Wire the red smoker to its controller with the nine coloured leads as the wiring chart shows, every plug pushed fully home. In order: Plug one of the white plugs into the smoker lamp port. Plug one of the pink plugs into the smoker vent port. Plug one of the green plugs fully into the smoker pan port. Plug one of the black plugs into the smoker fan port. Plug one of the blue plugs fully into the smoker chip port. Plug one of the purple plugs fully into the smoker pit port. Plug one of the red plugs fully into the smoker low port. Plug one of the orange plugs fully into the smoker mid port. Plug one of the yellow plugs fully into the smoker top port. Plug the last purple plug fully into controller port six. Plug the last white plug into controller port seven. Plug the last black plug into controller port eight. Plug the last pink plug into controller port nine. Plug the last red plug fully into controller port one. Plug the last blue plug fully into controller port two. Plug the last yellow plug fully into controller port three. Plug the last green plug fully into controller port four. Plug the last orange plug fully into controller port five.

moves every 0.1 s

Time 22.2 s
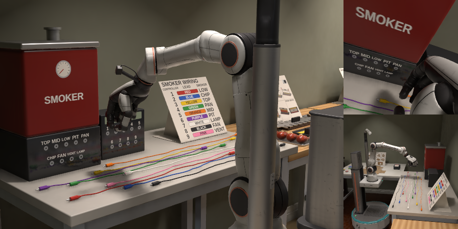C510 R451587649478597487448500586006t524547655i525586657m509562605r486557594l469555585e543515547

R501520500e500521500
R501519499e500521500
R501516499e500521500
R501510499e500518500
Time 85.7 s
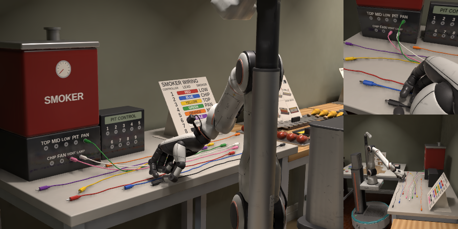C510 R488624631461585465433500575009t524545655i525589657m509562605r486557594l470556584e551525541

R491508498
R494509499
R497507499
R498504499
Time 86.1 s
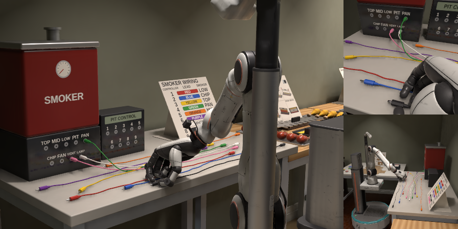C510 R486627631461585465434500575008t524545655i525589657m509562605r486557594l470556584e550526543

hold
R500502499
Rt500499500
hold
Rt500501500i500498500
R500501499t500504500i501495500
hold
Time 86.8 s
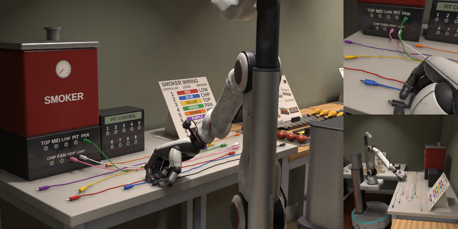C510 R485628631461585465434500575005t525547654i526585656m509562605r486557594l470556584e550526543

Rt500504500i501495500
R501500500i500495500
Rt499503500
Rt499503500i500495500
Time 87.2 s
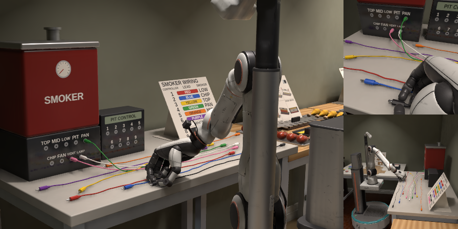C510 R486628630461585465434500575000t525550655i526581657m509562605r486557594l470556584e550526543

Rt499499500i499500500
R500501500t500502499i501497499r500500499l500500499
Rt500505497i501495497m500500496r500500496l500500496
Rt500508497i501492496l501500496
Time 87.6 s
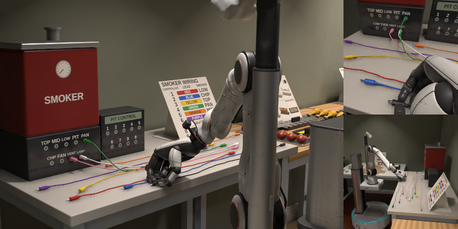C510 R485628631461585465434500575000t525551654i526579656m509562603r486557592l469556582e550526543

Rt500508497i501492496m500500495r500500496l501501496
Rm500500495r500500496l501501496
Rr500500496
Rm500500496r500501496l500501497
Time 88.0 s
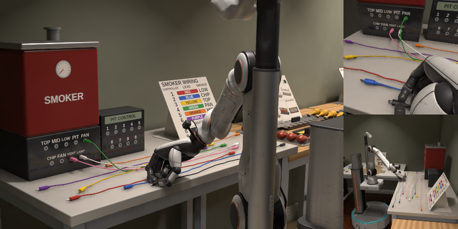C510 R486628631461585465434500575000t525551654i526578656m509562597r486557587l470557577e550526543

R500499500m500500496r500501496l500501497
R500497500
R500493500i501494497m500500496r500501496l500501497
R498485500501501500500t501504499i501496499m500501496l500501497
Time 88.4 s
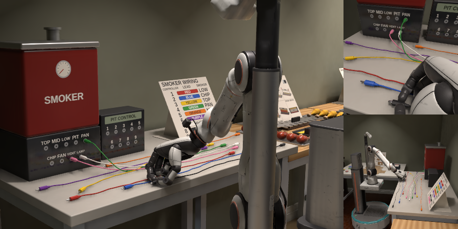C510 R485626631461585465434500575000t524551654i526578656m510562592r486558582l469558574e550526542

R495477501501502501500t500503499i500497499r500502498
R487472503501506501500t501504498m500502499r499502499
R478469506501510501500m500501499r499502499
R470468509503514501500i501496498r499502499
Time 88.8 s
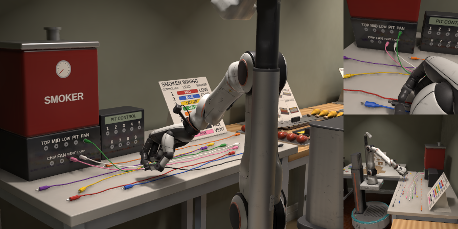C510 R478613633456585472443498582000t525551654i526579656m510564590r486560580l469559572e552525535

R466470511504518501500t501505498i501495497
R467475510504519501500t500506498i501494497r500501499
R472478509504516501500t500507497
R476480508504514501500t501508497i502493497
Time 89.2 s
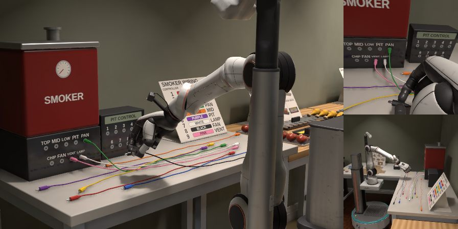C510 R464603639451586487465494594000t524551654i526578656m510564589r486561580l469559572e554525529

R477482507503513501500
R480487505503511501500t501508497i501492496
R483489505503510501500
R484490504503510501500
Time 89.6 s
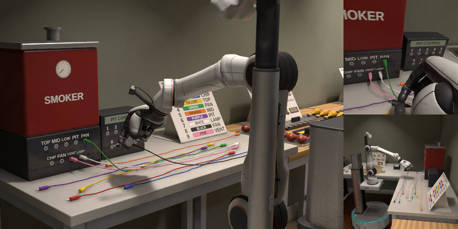C510 R456597642449586498482491598000t524551654i526578656m510564589r486561580l469559572e555525529

R484490504502510501500
R483491503502510501500
R484493503502510500500
R485496502502510500500
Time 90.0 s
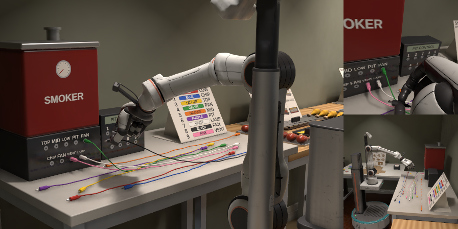C510 R448594644449586508496488599000t524551654i526578656m510564589r486561580l469559572e554525531

R485495503502510501500
R484496503502510500500
R483498503503512500500
R479502502503515500500
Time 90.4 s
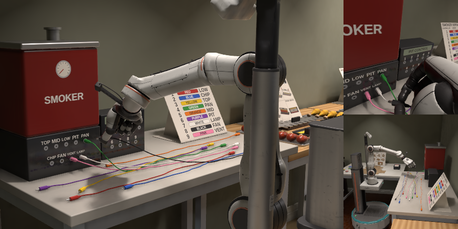C510 R441593646451585520514485598000t524551654i526578656m510564589r486561580l469559572e550525535

R475504502504518500500
R474511500504521499500
R472518498504524498500
R472524497505524498500
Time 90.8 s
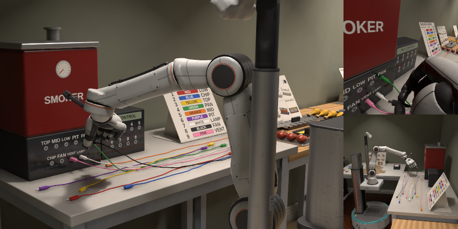C510 R430598647463584539544479587000t524551655i526578656m510564589r486561580l469559572e534527544

R472529496505524498500
R475530497504523498500
R476530498503521498500
R479528502502515499500
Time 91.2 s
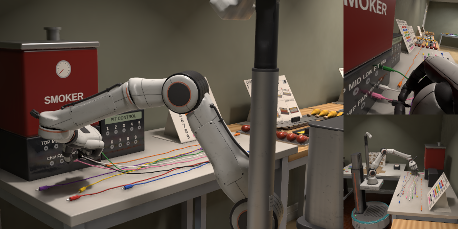C510 R419610647480582553569473567000t524551655i526578656m510564589r486561580l469559572e507539551

R484524507501509499500
R490517509501504500500
R494510508
R499504504
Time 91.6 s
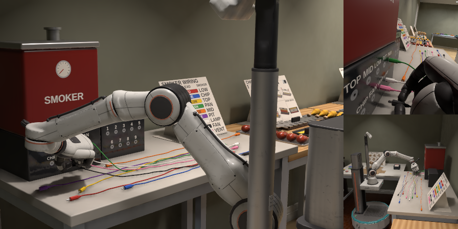C510 R414617650484581556573472562000t524551655i526578656m510564589r486561580l469559572e497548555

Ri501494497
R501500500t501505498i501496498l500501500
R501499500t501504499i500497499l500500501
Rm500500501r500500501l501500501
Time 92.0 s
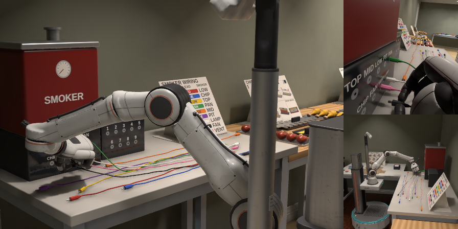C510 R414617650483582555573472563000t524551655i526579657m510564589r486561580l469559572e496548555

Rt501504498i501496498
Rm500500502l501500501
R502498500
hold
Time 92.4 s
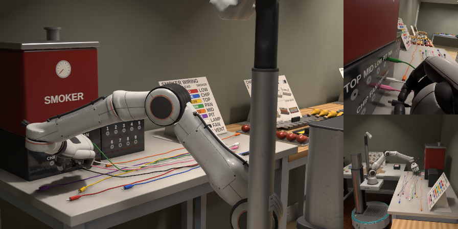C510 R415617650483582555573472563000t525551655i526578657m510564591r486561581l469559573e497548555

R502499500
hold
hold
R500499502
R498498504
